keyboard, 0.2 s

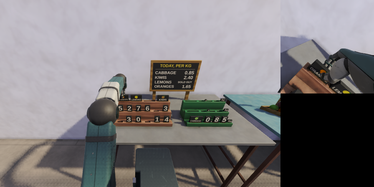R -144 439 785, -1 99 11, 0 -11 99, 17, tips 15 30 124, 24 61 126, 7 62 125. Base. Head -90 28. Camera 630, 0 47 88, 100 0 0

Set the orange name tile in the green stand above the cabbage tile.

> f3 w1 x8 thumb 0 2 0 index 0 -4 0 middle 0 -3 0
